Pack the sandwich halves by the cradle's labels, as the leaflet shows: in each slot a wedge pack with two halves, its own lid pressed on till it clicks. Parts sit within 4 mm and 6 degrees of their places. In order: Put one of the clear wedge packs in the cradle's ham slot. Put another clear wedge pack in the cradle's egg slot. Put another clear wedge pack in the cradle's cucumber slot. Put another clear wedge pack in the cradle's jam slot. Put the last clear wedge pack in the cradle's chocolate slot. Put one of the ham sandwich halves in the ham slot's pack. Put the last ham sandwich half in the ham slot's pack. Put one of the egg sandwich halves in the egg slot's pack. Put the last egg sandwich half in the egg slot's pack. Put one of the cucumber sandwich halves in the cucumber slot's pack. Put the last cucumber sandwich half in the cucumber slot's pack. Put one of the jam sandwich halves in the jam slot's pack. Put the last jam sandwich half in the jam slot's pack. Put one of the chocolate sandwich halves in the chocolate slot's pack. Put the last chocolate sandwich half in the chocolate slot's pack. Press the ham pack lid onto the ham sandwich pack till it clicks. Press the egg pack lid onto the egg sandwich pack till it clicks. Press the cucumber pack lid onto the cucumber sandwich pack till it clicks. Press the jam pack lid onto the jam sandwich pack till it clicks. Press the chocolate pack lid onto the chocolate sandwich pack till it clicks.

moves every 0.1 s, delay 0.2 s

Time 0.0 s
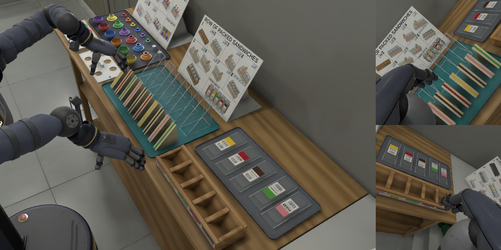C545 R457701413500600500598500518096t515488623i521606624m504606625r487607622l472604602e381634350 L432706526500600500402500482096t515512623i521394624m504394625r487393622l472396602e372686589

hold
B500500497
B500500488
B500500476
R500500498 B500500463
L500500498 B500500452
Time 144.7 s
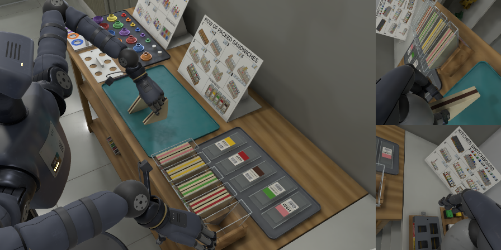C545 R503701355500600500600500500096t515488623i521606624m504606625r487607622l472604602e416634306 L476738505522597513450500586007t515469624i516439625m507455563r490459557l478458551e391668560

L522493462496499506500e552589497
L522494461496499506500e558579484
L524494455496500507500
L525495450495500508500
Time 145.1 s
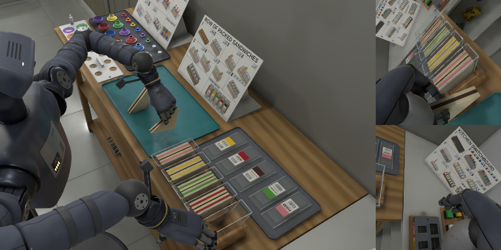C545 R503701356500600500600500500096t515488623i521606624m504606625r487607622l472604602e416634306 L486734488512599507449501586007t515469624i516439625m507455563r490457556l478458551e413702559

L526494448495501508500
L526494449495501508500
L525494450495500507500
L525494450495500507500
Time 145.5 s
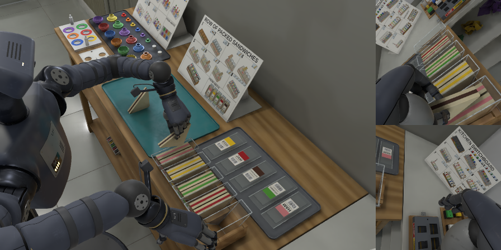C545 R503701355500600500600500500096t515488623i521606624m504606625r487607622l472604602e416634306 L496732466500600499449500586007t515469624i516439625m507455563r490457556l478458551e440718542

L525494450495500508500
L526494450495500508500
L526494451495500507500
L526495451495500507500
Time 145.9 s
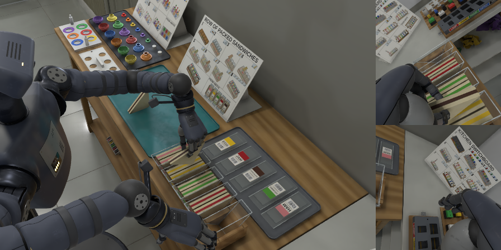C545 R503701355500600500600500500096t515488623i521606624m504606625r487607622l472604602e416634306 L507729444487599492449500586007t515469624i516439625m507455563r490457556l478458551e459720523

L526495451494500507500
L526495451494499508500
L526494451495499508500
L525497452495500507500
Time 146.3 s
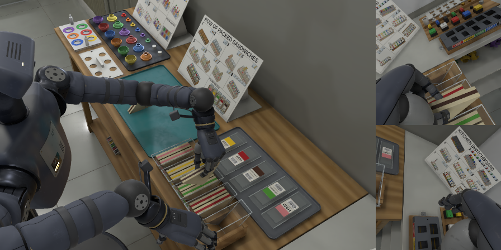C545 R503701355500600500600500500096t515488623i521606624m504606625r487607622l472604602e416634306 L517727422475596485449500586007t515469624i516439625m507455563r490457556l478458551e470717503

L524503454495500506500
L520510463495499505500
L512515479
L506515494
